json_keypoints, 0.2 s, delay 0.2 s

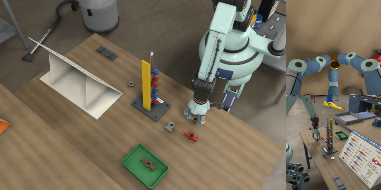R 363 28 34, 0 0 -100, 99 -13 0, 16, tips 0 -13 146, 15 8 146, -15 9 146. Base. Camera 1076 217 1171, -49 -33 -80, -53 85 -2
{"arm": {"points": [362.5, 27.8, 153.6, 345.2, 30.1, 33.6, 380.5, 25.6, 33.7], "thumb": [0.0, -13.3, 146.1], "index": [14.8, 8.1, 146.2], "middle": [-14.9, 8.6, 145.9]}, "base": [0.0, 0.0, 0.000]}

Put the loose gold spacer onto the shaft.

{"arm": {"points": [362.5, 27.8, 196.7, 352.4, 29.1, 76.7, 373.2, 26.4, 76.7], "thumb": [0.0, -6.7, 143.1], "index": [3.8, 2.1, 141.2], "middle": [-5.1, 3.5, 141.0]}, "base": [-0.2, 0.1, 0.000]}
